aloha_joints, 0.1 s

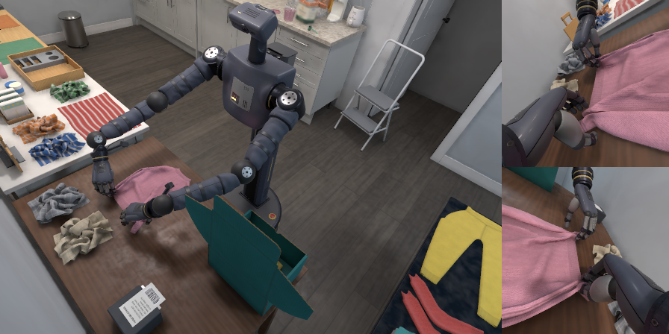R joints 60 14 -39 32 81 -64 -65, 703 -143 31, 1 15 -99, 48 87 13, 0, tips 14 41 125, 21 53 126, 4 53 126, -12 47 121, -28 49 110. L joints 59 9 -48 38 79 -55 -51, 699 47 28, 3 -15 -99, -52 85 -14, 53, tips 15 -13 124, 21 -80 125, 4 -81 125, -13 -81 122, -28 -83 109. Torso joints 703. Base. Camera 959 757 1057, -56 -43 -71, -69 72 11
[1.026, 0.155, -0.832, 0.671, 1.385, -0.955, -0.896, 0.55, 0.015, -0.013, 0.124, 0.021, -0.080, 0.125, 0.004, -0.081, 0.125, -0.013, -0.081, 0.122, -0.028, -0.083, 0.109, 1.043, 0.246, -0.676, 0.563, 1.422, -1.118, -1.143, 0.00, 0.014, 0.041, 0.125, 0.021, 0.053, 0.126, 0.004, 0.053, 0.126, -0.012, 0.047, 0.121, -0.028, 0.049, 0.110, 0.703, 0.000, 0.000, 0.000]

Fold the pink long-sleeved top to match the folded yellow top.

[1.030, 0.188, -0.848, 0.756, 1.351, -0.977, -0.801, 0.55, 0.015, -0.012, 0.124, 0.021, -0.081, 0.125, 0.004, -0.081, 0.125, -0.013, -0.081, 0.121, -0.028, -0.083, 0.109, 1.042, 0.246, -0.676, 0.566, 1.422, -1.118, -1.141, 0.00, 0.021, 0.084, 0.099, 0.019, 0.027, 0.113, 0.005, 0.039, 0.119, -0.012, 0.047, 0.121, -0.028, 0.049, 0.110, 0.703, 0.000, 0.000, 0.000]
